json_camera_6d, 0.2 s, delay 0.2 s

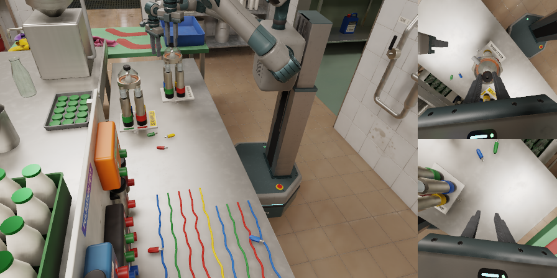R -327 -534 1746, -3 77 64, -69 -48 55, 41. L -198 -516 1507, -4 77 63, 92 27 -27, 30. Base. Camera 888, 4 -77 -64
{"right": {"position": [-0.327, -0.534, 1.746], "rotation": [-0.726, 0.418, -0.546, -0.687, -0.480, 0.545], "gripper": 0.041}, "left": {"position": [-0.198, -0.516, 1.507], "rotation": [0.379, -0.574, 0.726, 0.925, 0.265, -0.273], "gripper": 0.030}, "base": [0.000, 0.000, 0.000]}

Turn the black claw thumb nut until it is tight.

{"right": {"position": [-0.327, -0.534, 1.746], "rotation": [-0.726, 0.418, -0.546, -0.687, -0.481, 0.545], "gripper": 0.041}, "left": {"position": [-0.197, -0.516, 1.508], "rotation": [0.519, -0.526, 0.674, 0.854, 0.352, -0.383], "gripper": 0.024}, "base": [0.000, 0.000, 0.000]}
